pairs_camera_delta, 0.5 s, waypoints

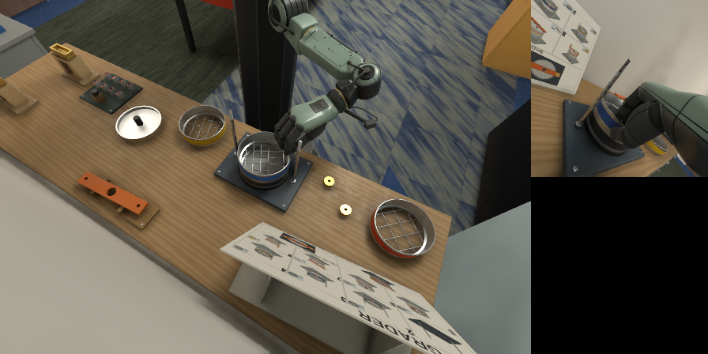R 70 -82 702, -44 60 67, -80 8 -60, 4, tips 20 42 148, 27 67 150, 5 63 150, -16 70 146. Base. Camera 656, 0 -50 -87

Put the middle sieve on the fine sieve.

position x=-17 y=-36 z=-35 rotation rx=+0.1 ry=+2.2 rz=+2.8 grip=+28 thumb thumb_x=-1 thumb_y=-12 thumb_z=+0 index index_x=+0 index_y=+13 index_z=+0 middle middle_x=+0 middle_y=+18 middle_z=+0 ring ring_x=+0 ring_y=+12 ring_z=+0 | base forward=+0 left=+0 turn_left=+0.0
